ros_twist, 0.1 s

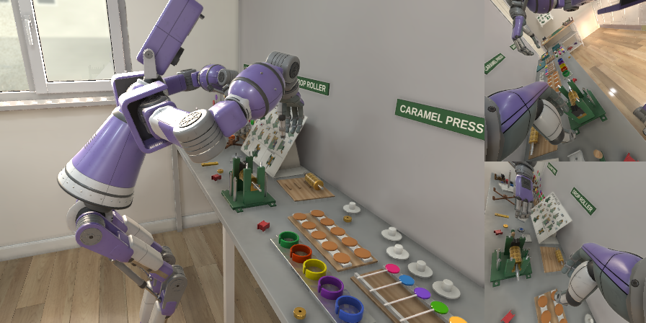R 418 -352 320, 0 0 -100, 76 65 0, 38, tips 15 20 124, 21 73 125, 4 73 126, -13 74 122. L 402 3 231, 0 0 -100, -1 100 0, 38, tips 15 -20 125, 21 -73 126, 4 -73 126, -13 -74 122. Base. Camera -111 -1209 592, 38 85 -35, 91 -41 1

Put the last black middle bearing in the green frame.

right_twist: {linear: {x: 0.000, y: 0.000, z: 0.000}, angular: {x: 0.00, y: 0.00, z: 0.00}}
right_gripper: {position: 0.038}
right_thumb: {thumb_x: 0.000, thumb_y: 0.000, thumb_z: 0.000}
right_index: {index_x: 0.000, index_y: 0.000, index_z: 0.000}
right_middle: {middle_x: 0.000, middle_y: 0.000, middle_z: 0.000}
right_ring: {ring_x: 0.000, ring_y: 0.000, ring_z: 0.000}
left_twist: {linear: {x: 0.000, y: 0.000, z: 0.000}, angular: {x: 0.00, y: 0.00, z: 0.00}}
left_gripper: {position: 0.038}
left_thumb: {thumb_x: 0.000, thumb_y: 0.000, thumb_z: 0.000}
left_index: {index_x: 0.000, index_y: 0.000, index_z: 0.000}
left_middle: {middle_x: 0.000, middle_y: 0.000, middle_z: 0.000}
left_ring: {ring_x: 0.000, ring_y: 0.000, ring_z: 0.000}
cmd_vel: {linear: {x: 0.014, y: 0.136}, angular: {z: 0.16}}
